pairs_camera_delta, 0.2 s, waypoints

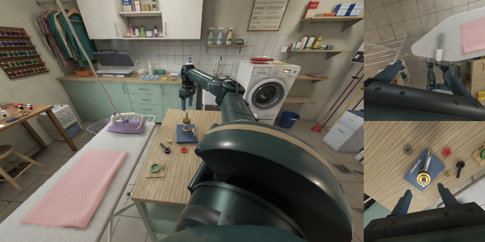R 33 -91 756, 0 84 54, -57 44 -69, 66. L -515 197 -49, 0 84 55, 53 -47 71, 110. Base. Head -58 33. Camera 566, 0 -84 -55

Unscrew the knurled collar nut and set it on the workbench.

R: position x=+0 y=+8 z=+8 rotation rx=+0.4 ry=+0.9 rz=+0.1 | L: position x=+0 y=+0 z=+0 | base forward=+0 left=+0 turn_left=+0.0
